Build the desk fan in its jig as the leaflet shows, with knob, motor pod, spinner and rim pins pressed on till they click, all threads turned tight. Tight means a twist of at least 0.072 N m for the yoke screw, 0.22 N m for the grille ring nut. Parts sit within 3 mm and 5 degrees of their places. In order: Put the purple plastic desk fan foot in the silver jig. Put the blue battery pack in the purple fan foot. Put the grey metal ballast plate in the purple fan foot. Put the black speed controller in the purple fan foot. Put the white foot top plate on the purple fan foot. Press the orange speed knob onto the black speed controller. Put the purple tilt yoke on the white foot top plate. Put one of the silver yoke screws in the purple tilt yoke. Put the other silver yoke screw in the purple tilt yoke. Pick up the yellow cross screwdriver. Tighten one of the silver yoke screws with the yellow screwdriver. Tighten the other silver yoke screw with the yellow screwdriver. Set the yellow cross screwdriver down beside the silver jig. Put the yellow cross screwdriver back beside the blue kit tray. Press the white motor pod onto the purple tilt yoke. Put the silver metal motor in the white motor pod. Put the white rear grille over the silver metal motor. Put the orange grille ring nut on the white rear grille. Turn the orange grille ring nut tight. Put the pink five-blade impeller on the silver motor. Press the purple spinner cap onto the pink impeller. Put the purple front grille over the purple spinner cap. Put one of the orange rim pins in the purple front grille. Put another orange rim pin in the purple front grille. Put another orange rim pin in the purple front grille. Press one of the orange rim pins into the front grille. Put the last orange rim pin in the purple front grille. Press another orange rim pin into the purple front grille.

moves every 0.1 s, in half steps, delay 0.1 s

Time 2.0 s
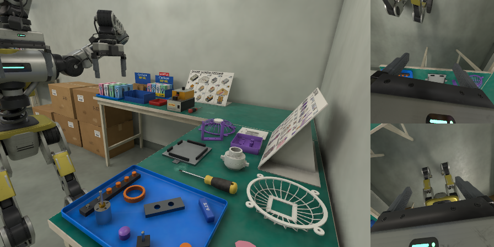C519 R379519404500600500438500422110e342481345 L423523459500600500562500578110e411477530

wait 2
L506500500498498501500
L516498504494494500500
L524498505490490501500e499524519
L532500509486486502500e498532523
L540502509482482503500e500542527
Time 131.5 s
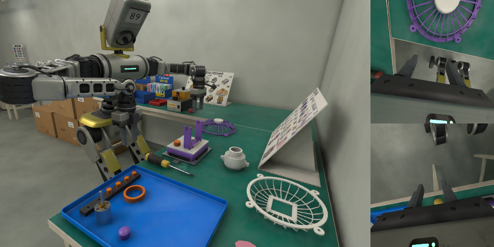C519 R449582423500600500551500586043e394522376 L522573517501600500450500414070e511520589

hold
R510504493495500491512
R522510488489500483500
R529514484485500475500
R535514481483500470500
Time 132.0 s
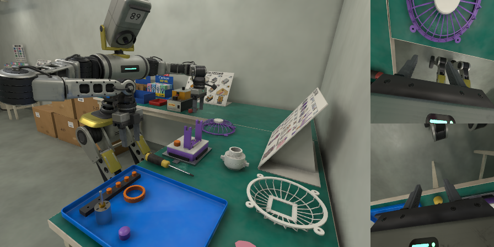C519 R452583421509599495551500586055e394523376 L522573517501600500450500414070e511520589

R538514479481500465500
R538514479481500465500
R538514479481500468500
R538512479481500468500
R536508480481500465500
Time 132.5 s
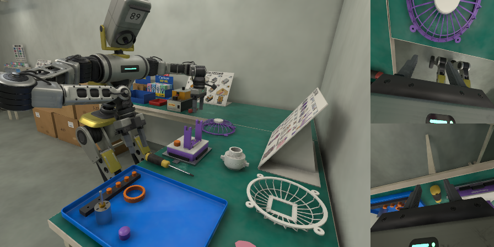C519 R462587415537590478551500586055e392527376 L521573517501600500450500414070e511520589

R532502481481500465500
R529494484480500467500
R525490485480500467500
R520488489480500467500
R514486492480500467500
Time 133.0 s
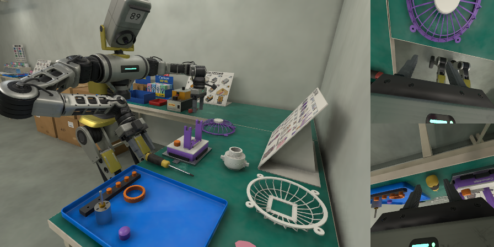C519 R470586411562570464550500586055e390533378 L522573517501600500450500414070e511520589

R513484493481500465500
R510484493481500465500
R510482493480500467500
R510480496480500467500e507518504
R509480495480500467500
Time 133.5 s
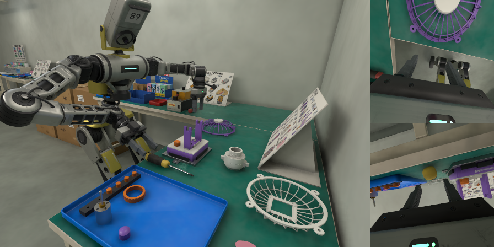C519 R473582409579541454550500586055e389539379 L521573517501600500450500414070e511520589

R509478495481500468500
R507480496483500470500
R506480497485500473500
R503486500489500480500
R500490500492500488500
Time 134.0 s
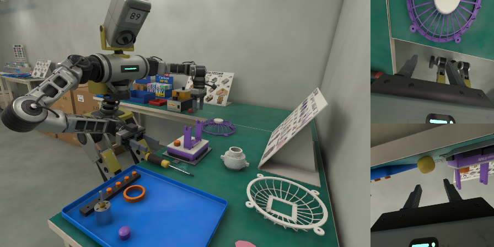C519 R475577408586511450550500586055e390543381 L522573517501600500450500414070e511520589

R500496500496500496500
hold
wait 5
R501500499
hold
hold
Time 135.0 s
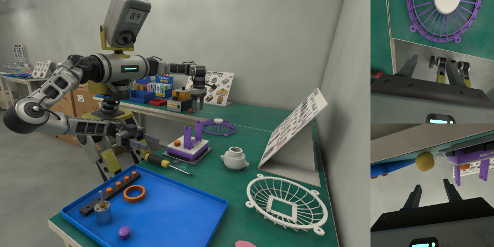C519 R475576408586507450550500586055e390544381 L522573517501600500450500414070e511520589

hold
R514512492
R527524485
R532536484500502497500
R525544485
